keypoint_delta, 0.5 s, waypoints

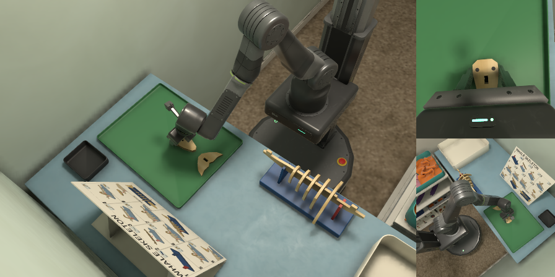R -189 1165 730, -30 91 27, 67 0 74, 57. Base. Camera 1185, -6 85 52, 100 7 0

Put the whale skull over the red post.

R500477500508500508492500490 B500500500
